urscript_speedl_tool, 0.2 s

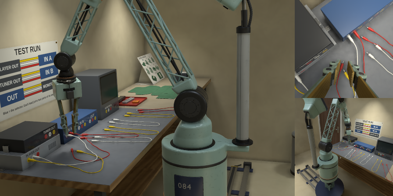R -398 524 1688, -5 99 10, 90 0 43, 26. Base. Camera 1434, -1 23 97, 100 5 0

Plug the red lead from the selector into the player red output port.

speedl(in_tool([-0.044, -0.013, -0.006, -0.03, -0.02, 0.46]), a=5)
rq_move(218)
set_base([0.000, 0.000, 0.00])
